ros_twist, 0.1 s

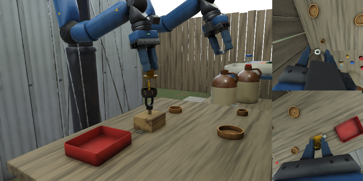R 492 -147 226, 28 -5 -96, -17 -98 0, 25. L 621 155 274, 37 -4 -93, -86 36 -36, 51. Base. Camera 955 -736 303, -66 73 -20, 75 66 -4

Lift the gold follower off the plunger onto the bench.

right_twist: {linear: {x: 0.145, y: -0.123, z: -0.086}, angular: {x: -0.02, y: -0.02, z: -0.30}}
right_gripper: {position: 0.019}
left_twist: {linear: {x: 0.000, y: 0.000, z: 0.000}, angular: {x: 0.00, y: 0.00, z: 0.00}}
left_gripper: {position: 0.041}
cmd_vel: {linear: {x: 0.000, y: 0.000}, angular: {z: 0.00}}
